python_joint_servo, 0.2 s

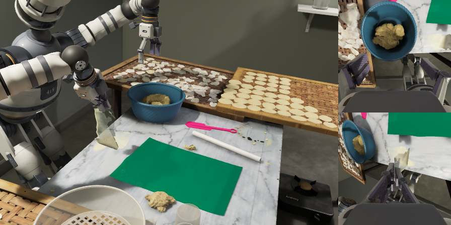R joints 129 54 95 108 122 76 -126, 402 -113 907, -2 54 -84, 3 -84 -54, 2. L joints 155 46 79 96 -61 -105 51, 402 227 974, 0 0 -100, 0 -100 0, 120. Torso joints 361. Camera 915 -886 1369, -30 83 -46, 92 37 7
right.servo_j([2.246, 0.937, 1.663, 1.885, 2.126, 1.332, -2.193])
right.gripper.move(0.002)
left.servo_j([2.698, 0.809, 1.375, 1.684, -1.061, -1.825, 0.894])
left.gripper.move(0.120)
torso.move(0.361)

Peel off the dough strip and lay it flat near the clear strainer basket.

right.servo_j([2.231, 0.980, 1.597, 1.913, 2.022, 1.381, -2.228])
right.gripper.move(0.000)
